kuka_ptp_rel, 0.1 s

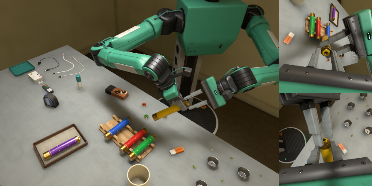R joints 71 61 -56 100 -73 82 -43, 597 -294 206, 11 56 -82, 98 -18 1, 29. L joints 76 -3 -65 69 -81 62 -166, 602 -269 220, -15 -81 -57, -67 -35 66, 31. Torso joints 570. Camera 1181 -557 793, -75 11 -65, 14 99 1

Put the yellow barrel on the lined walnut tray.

R: GRIP(0.2)
L: PTP_REL {A1 0.45, A2 0.24, A3 -0.63, A4 0.22, A5 0.43, A6 -0.38, A7 11.26}
